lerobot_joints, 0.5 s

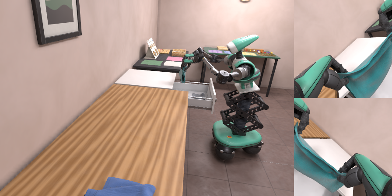R joints 93 49 -58 111 48 -68 44, 646 -124 970, 36 10 -93, 90 23 38, 2, tips 15 32 125, 24 47 124, 4 50 126, -10 43 56, -22 41 51. L joints 99 48 -65 110 48 -68 48, 648 112 971, 36 -8 -93, -90 22 -37, 4, tips 15 -30 125, 25 -49 125, 5 -51 126, -10 -43 56, -22 -42 51. Torso joints 122. Base. Camera 628 2297 1540, 16 -91 -39, -98 -19 3
{"right_j1.pos": 92.6, "right_j2.pos": 48.8, "right_j3.pos": -58.0, "right_j4.pos": 110.6, "right_j5.pos": 48.1, "right_j6.pos": -68.5, "right_j7.pos": 43.9, "right_grip.pos": 2, "right_thumb_x.pos": 15.5, "right_thumb_y.pos": 31.8, "right_thumb_z.pos": 125.4, "right_index_x.pos": 24.4, "right_index_y.pos": 46.7, "right_index_z.pos": 124.5, "right_middle_x.pos": 3.8, "right_middle_y.pos": 50.2, "right_middle_z.pos": 126.0, "right_ring_x.pos": -9.7, "right_ring_y.pos": 43.1, "right_ring_z.pos": 55.8, "right_little_x.pos": -22.0, "right_little_y.pos": 41.5, "right_little_z.pos": 51.2, "left_j1.pos": 99.0, "left_j2.pos": 48.2, "left_j3.pos": -65.4, "left_j4.pos": 109.8, "left_j5.pos": 48.2, "left_j6.pos": -67.8, "left_j7.pos": 48.4, "left_grip.pos": 5, "left_thumb_x.pos": 15.3, "left_thumb_y.pos": -30.4, "left_thumb_z.pos": 125.1, "left_index_x.pos": 25.3, "left_index_y.pos": -48.6, "left_index_z.pos": 125.2, "left_middle_x.pos": 4.6, "left_middle_y.pos": -51.1, "left_middle_z.pos": 126.4, "left_ring_x.pos": -9.8, "left_ring_y.pos": -43.2, "left_ring_z.pos": 55.7, "left_little_x.pos": -21.7, "left_little_y.pos": -41.7, "left_little_z.pos": 50.6, "t1.pos": 122.2, "forward.pos": 0.0, "left.pos": 0.0, "turn_left.pos": 0.0}

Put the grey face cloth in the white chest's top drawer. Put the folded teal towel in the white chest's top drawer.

{"right_j1.pos": 84.2, "right_j2.pos": 51.8, "right_j3.pos": -59.7, "right_j4.pos": 113.4, "right_j5.pos": 36.7, "right_j6.pos": -59.3, "right_j7.pos": 49.4, "right_grip.pos": 0, "right_thumb_x.pos": 17.5, "right_thumb_y.pos": 57.2, "right_thumb_z.pos": 116.0, "right_index_x.pos": 20.9, "right_index_y.pos": 39.5, "right_index_z.pos": 121.0, "right_middle_x.pos": 4.9, "right_middle_y.pos": 39.4, "right_middle_z.pos": 119.9, "right_ring_x.pos": -9.8, "right_ring_y.pos": 42.7, "right_ring_z.pos": 55.9, "right_little_x.pos": -21.4, "right_little_y.pos": 40.7, "right_little_z.pos": 51.5, "left_j1.pos": 91.4, "left_j2.pos": 49.8, "left_j3.pos": -67.9, "left_j4.pos": 112.0, "left_j5.pos": 36.2, "left_j6.pos": -59.8, "left_j7.pos": 53.7, "left_grip.pos": 0, "left_thumb_x.pos": 17.4, "left_thumb_y.pos": -55.3, "left_thumb_z.pos": 116.3, "left_index_x.pos": 20.6, "left_index_y.pos": -37.8, "left_index_z.pos": 120.9, "left_middle_x.pos": 5.5, "left_middle_y.pos": -40.2, "left_middle_z.pos": 119.5, "left_ring_x.pos": -9.9, "left_ring_y.pos": -42.8, "left_ring_z.pos": 55.7, "left_little_x.pos": -21.4, "left_little_y.pos": -41.7, "left_little_z.pos": 50.6, "t1.pos": 122.2, "forward.pos": 0.0, "left.pos": 0.2, "turn_left.pos": 0.0}
